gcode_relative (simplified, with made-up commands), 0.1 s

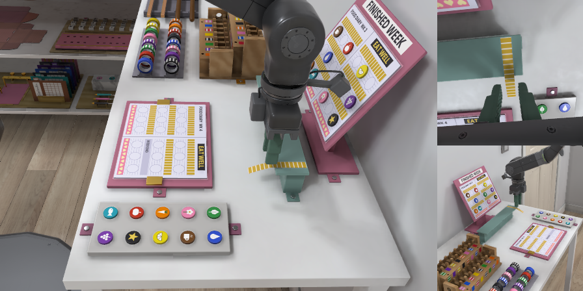R 687 -143 103, 0 0 -100, -14 -99 0, 23. Camera 482 -629 564, 17 73 -66, 98 -18 5

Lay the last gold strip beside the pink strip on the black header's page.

G91 G1 X0.2 Y0.4 Z-4.9
